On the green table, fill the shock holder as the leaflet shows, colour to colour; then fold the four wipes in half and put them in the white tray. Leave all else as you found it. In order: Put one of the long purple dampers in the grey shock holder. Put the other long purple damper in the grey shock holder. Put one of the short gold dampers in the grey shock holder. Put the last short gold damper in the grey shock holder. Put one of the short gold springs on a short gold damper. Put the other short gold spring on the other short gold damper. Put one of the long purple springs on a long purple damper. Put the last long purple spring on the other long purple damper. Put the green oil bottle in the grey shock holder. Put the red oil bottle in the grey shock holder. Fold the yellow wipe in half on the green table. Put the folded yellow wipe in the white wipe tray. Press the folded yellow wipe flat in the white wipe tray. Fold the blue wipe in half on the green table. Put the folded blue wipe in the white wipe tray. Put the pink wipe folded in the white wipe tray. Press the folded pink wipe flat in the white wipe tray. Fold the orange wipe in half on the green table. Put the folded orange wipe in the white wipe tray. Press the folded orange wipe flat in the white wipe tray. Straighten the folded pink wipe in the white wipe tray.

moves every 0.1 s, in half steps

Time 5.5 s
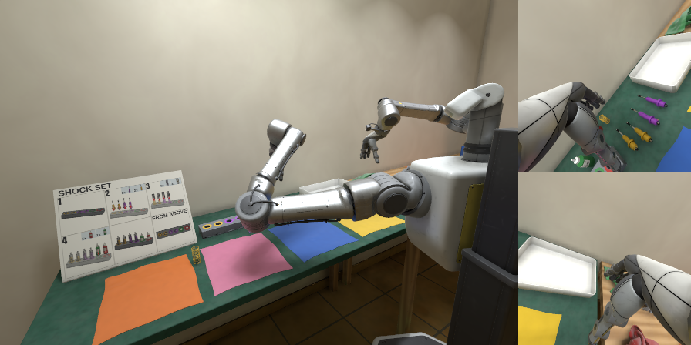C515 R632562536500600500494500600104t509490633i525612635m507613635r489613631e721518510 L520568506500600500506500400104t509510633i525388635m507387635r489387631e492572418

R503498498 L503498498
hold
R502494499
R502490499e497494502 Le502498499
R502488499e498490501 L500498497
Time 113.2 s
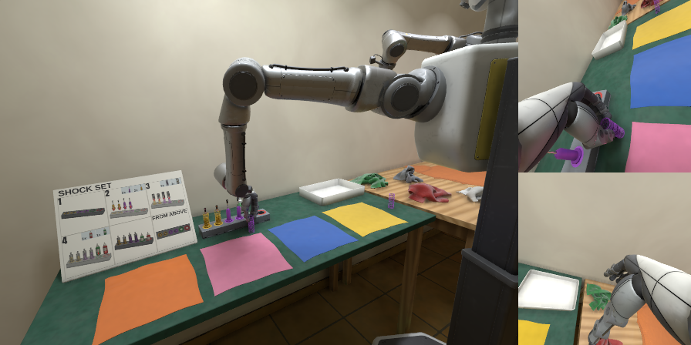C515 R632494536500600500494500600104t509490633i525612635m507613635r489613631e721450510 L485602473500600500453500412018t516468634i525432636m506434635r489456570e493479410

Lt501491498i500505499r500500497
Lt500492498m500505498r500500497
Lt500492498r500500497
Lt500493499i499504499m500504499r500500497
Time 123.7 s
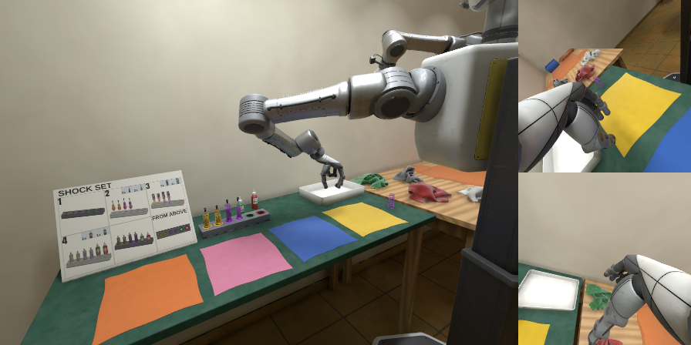C515 R632494536500600500494500600104t509490633i525612635m507613635r489613631e721450510 L579582501500600500401500488037t514476634i526423635m506423636r489456572e498501446

L590500511500524500500
L591502510500524500500
L593502512502522499500
L593502512502522499500
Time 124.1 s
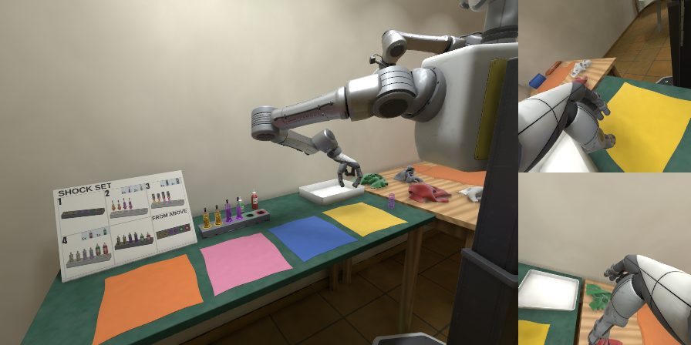C515 R632494536500600500494500600104t509490633i525612635m507613635r489613631e721450510 L599583504500600500400500506037t514476634i526423635m506423636r489456572e507509463

L593502512500520500500e562528581
L591502513500520500500e563524576
L591504513500518500500e570526573
L593506512502516499500e573526566
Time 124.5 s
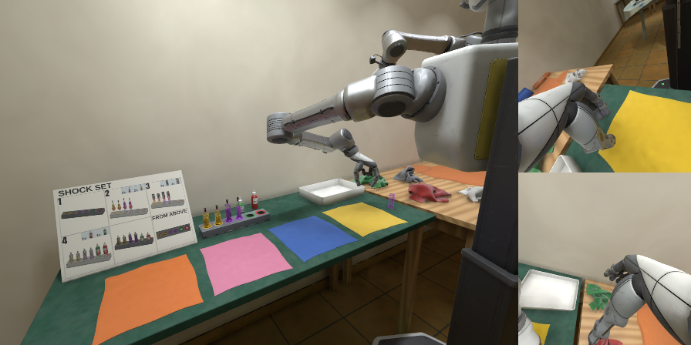C515 R632494536500600500494500600104t509490633i525612635m507613635r489613631e721450510 L619584507500600499402500521037t514476634i526423635m506423636r489456572e521515479

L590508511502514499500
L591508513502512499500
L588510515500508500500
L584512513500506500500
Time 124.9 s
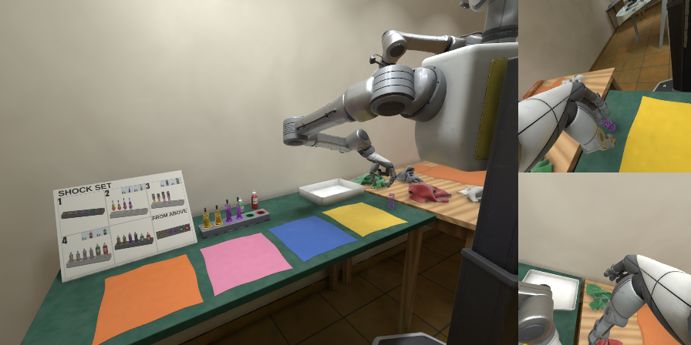C515 R632494536500600500494500600104t509490633i525612635m507613635r489613631e721450510 L638586510500600499405500530037t514476634i526423635m506423636r489456572e538520492

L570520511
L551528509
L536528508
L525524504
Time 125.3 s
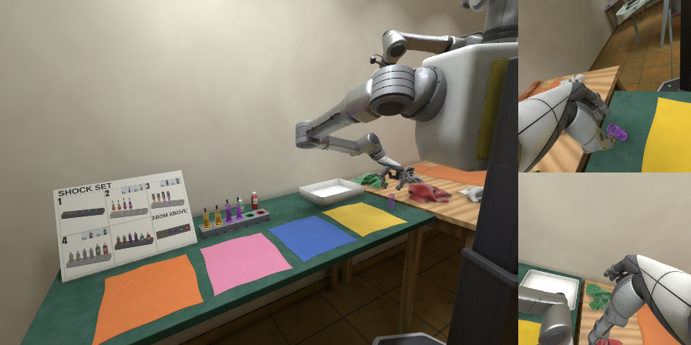C515 R633494536500600500494500600104t509490633i525612635m507613635r489613631e721450510 L650592513500600499405500531037t514476634i526423635m506423636r489456572e550524496

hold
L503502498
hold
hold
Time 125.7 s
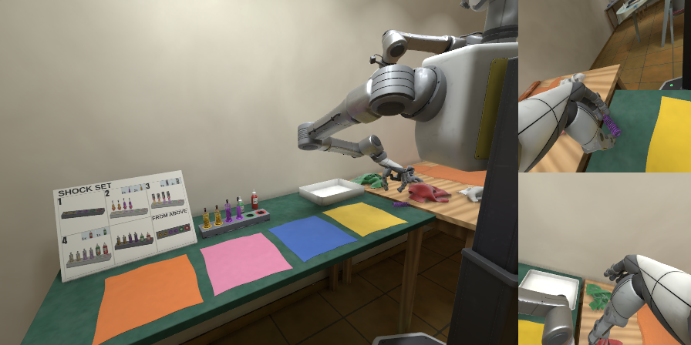C515 R633494536500600500494500600104t509490633i525612635m507613635r489613631e721450510 L652594513500600499405500531037t514476634i526423635m506423636r489456572e551526496

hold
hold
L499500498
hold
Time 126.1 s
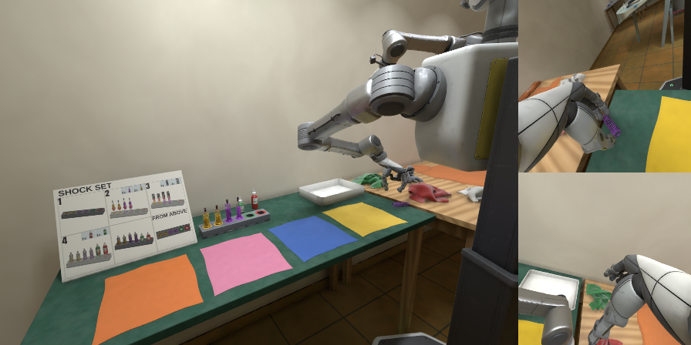C515 R633494536500600500494500600104t509490633i525612635m507613635r489613631e721450510 L652594513500600500405500531037t514476634i526423635m506423636r489456572e551526496

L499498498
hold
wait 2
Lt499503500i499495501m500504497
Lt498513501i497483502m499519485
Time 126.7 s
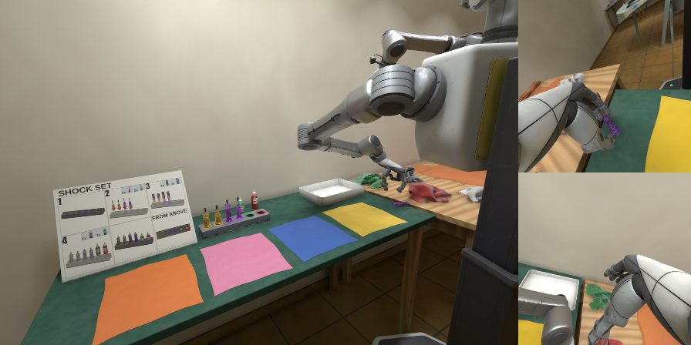C515 R633494536500600500494500600104t509490633i525612635m507613635r489613631e721450510 L652594513500600500405500531038t514478634i525420636m506426634r489456572e551526496

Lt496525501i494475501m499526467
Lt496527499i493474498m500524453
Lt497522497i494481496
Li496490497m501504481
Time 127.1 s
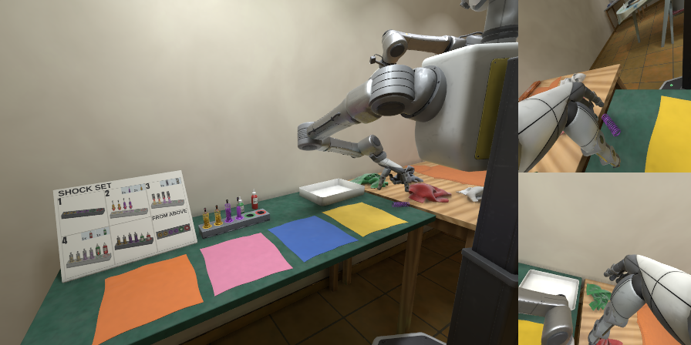C515 R633494536500600500494500600104t509490633i525612635m507613635r489613631e721450510 L652594513500600500405500531069t509507634i518390635m506453586r489456572e551526496

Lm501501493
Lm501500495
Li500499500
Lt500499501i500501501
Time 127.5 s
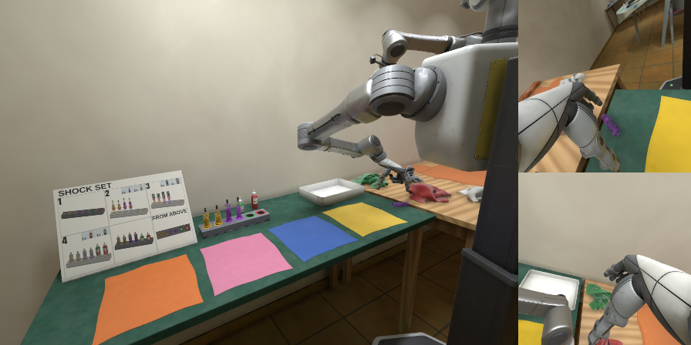C515 R633494536500600500494500600104t509490633i525612635m507613635r489613631e721450510 L652594513500600500405500531073t509510633i516388634m507453580r489456572e551526496

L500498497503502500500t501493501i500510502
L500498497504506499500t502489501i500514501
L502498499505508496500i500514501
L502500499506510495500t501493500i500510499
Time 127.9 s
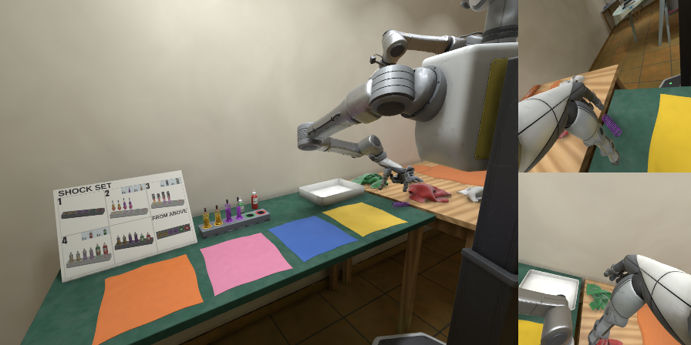C515 R633494536500600500494500600104t509490633i525612635m507613635r489613631e721450510 L652594514502600503407501535055t510499636i517402636m507453580r489456572e551526496

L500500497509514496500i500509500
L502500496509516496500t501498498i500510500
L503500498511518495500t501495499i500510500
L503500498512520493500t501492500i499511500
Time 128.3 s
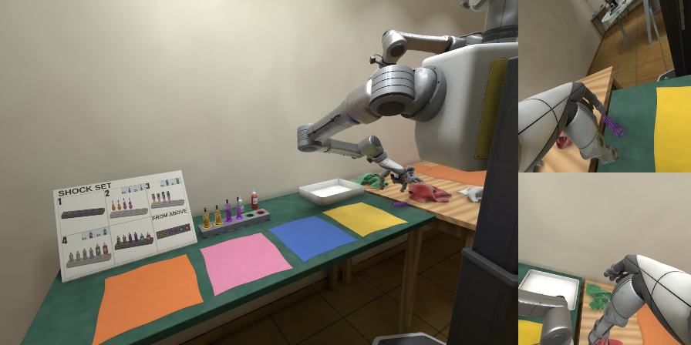C515 R633494536500600500494500600104t509490633i525612635m507613635r489613631e721450510 L652594514507599510412501547044t511495634i517415635m507453580r489456572e551527495

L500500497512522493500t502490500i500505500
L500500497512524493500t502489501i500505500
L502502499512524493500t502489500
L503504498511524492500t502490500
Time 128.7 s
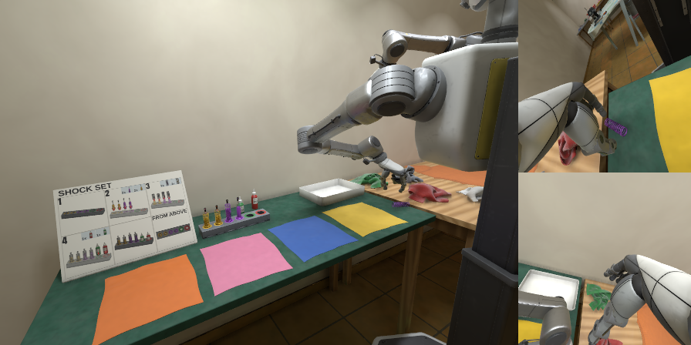C515 R633494536500600500494500600104t509490633i525612635m507613635r489613631e721450510 L653594514514597517422501562029t513482634i516421635m507453580r489456572e551529495

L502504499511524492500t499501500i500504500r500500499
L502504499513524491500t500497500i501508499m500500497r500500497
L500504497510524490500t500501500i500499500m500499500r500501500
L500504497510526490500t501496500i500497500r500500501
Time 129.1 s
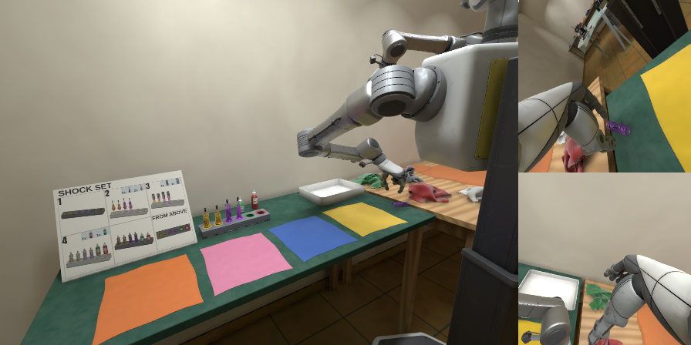C515 R633494536500600500494500600104t509490633i525612635m507613635r489613631e721450510 L653596514525594521435500576025t514480634i517424635m507453579r489457570e550532493

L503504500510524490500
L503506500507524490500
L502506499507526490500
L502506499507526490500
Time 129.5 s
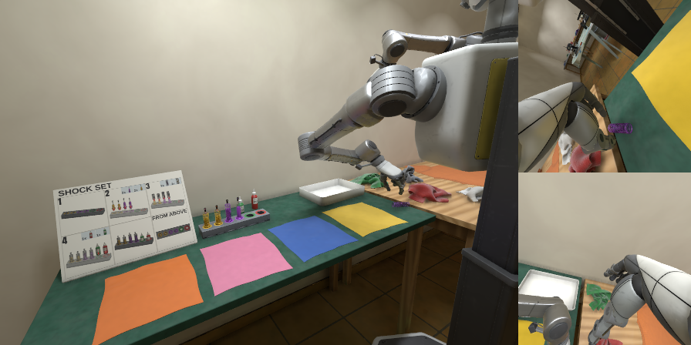C515 R633494536500600500494500600104t509490633i525612635m507613635r489613631e721450510 L654597514537590521451500587024t514478634i517421635m507452580r489456572e551535491

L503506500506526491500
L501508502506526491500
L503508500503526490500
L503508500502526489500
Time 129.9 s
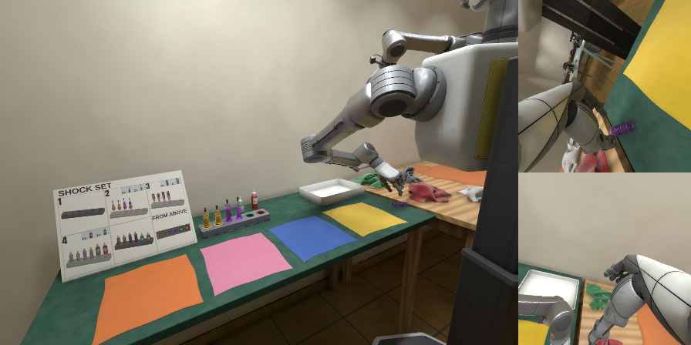C515 R633494536500600500494500600104t509490633i525612635m507613635r489613631e721450510 L655599515548586515470500595024t514478634i517421635m507452580r489456572e555538491

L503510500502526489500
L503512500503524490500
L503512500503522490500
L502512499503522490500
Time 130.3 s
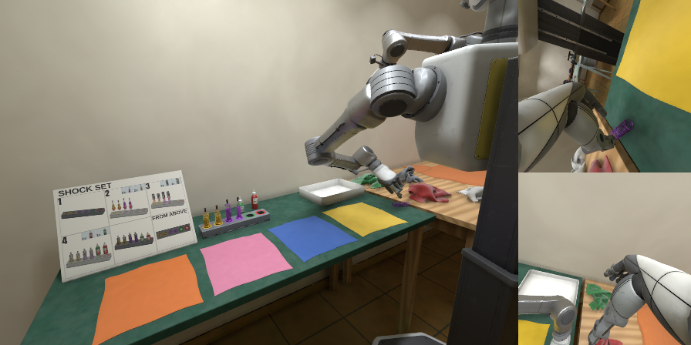C515 R633494536500600500494500600104t509490633i525612635m507613635r489613631e721450510 L656601515557582507488501599024t514478634i517421635m507452580r489456572e559541491

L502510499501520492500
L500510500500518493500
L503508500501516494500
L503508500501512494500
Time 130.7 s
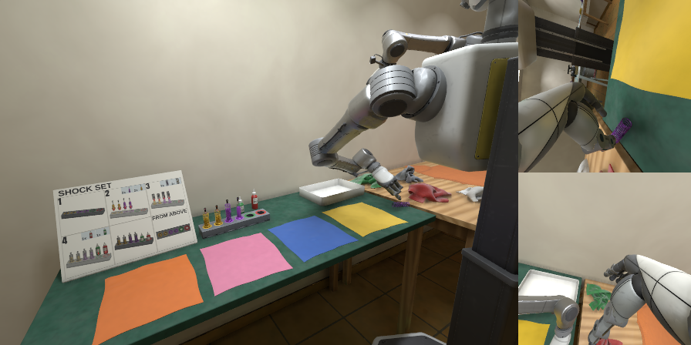C515 R633494536500600500494500600104t509490633i525612635m507613635r489613631e721450510 L656604515562578499501501600024t514478634i517421635m507452580r489456572e563542492

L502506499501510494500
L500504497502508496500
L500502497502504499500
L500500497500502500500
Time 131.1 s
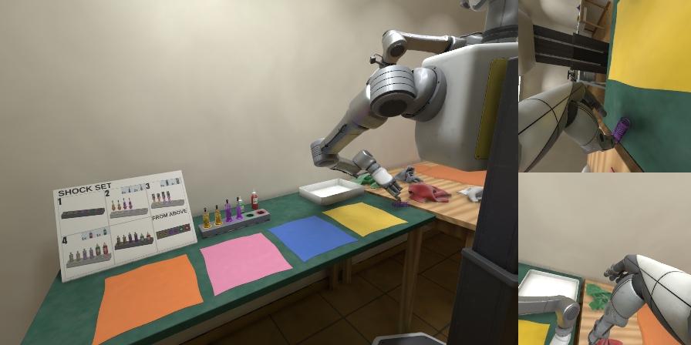C515 R633494536500600500494500600104t509490633i525612635m507613635r489613631e721450510 L656605515564577496506500600024t514478634i517421635m507452580r489456572e565543492

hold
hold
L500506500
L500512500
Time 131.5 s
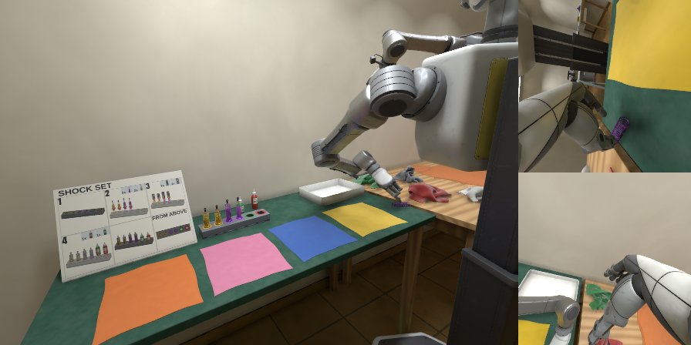C515 R633494536500600500494500600104t509490633i525612635m507613635r489613631e721450510 L656606515564577496506500600024t514478634i517421635m507452580r489456572e566543492

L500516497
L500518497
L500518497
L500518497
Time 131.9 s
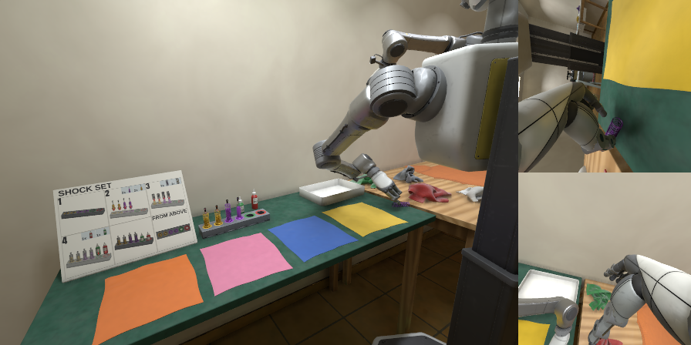C515 R633494536500600500494500600104t509490633i525612635m507613635r489613631e721450510 L657610515564577496506500600024t514478634i517421635m507452580r489456572e567545491

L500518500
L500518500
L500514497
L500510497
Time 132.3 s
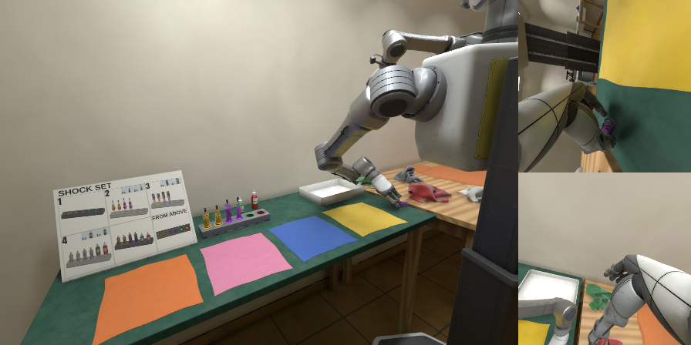C515 R633494536500600500494500600104t509490633i525612635m507613635r489613631e721450510 L656614515564577496506500600024t514478634i517421635m507452580r489456572e569546491

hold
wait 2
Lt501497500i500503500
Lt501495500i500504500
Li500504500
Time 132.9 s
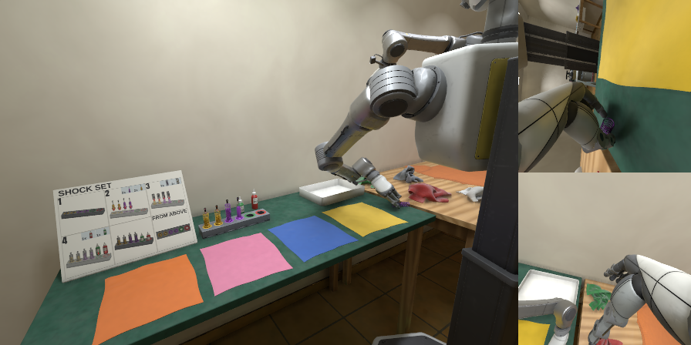C515 R633494536500600500494500600104t509490633i525612635m507613635r489613631e721450510 L656614515564577496506500600020t514474634i517424635m507452580r489456572e569547491

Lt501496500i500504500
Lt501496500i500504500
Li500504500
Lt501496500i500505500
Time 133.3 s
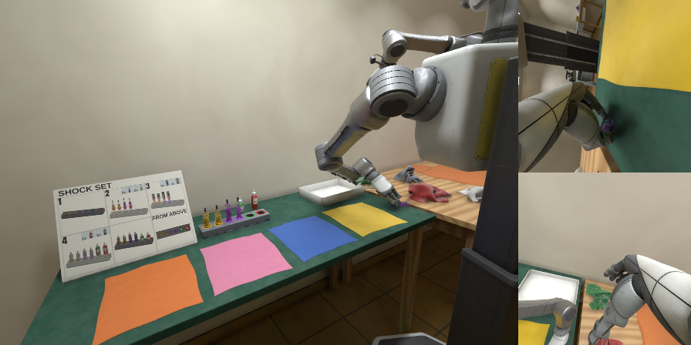C515 R633494536500600500494500600104t509490633i525612635m507613635r489613631e721450510 L656614515564577496506500600013t515470634i517428635m507452580r489456572e569547491

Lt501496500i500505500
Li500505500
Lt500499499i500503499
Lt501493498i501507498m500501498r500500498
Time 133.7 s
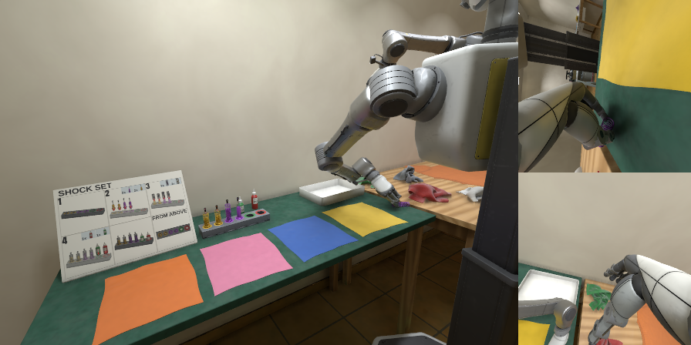C515 R633494536500600500494500600104t509490633i525612635m507613635r489613631e721450510 L656614515564577496506500600011t515469634i517431636m507452580r489456571e569547491

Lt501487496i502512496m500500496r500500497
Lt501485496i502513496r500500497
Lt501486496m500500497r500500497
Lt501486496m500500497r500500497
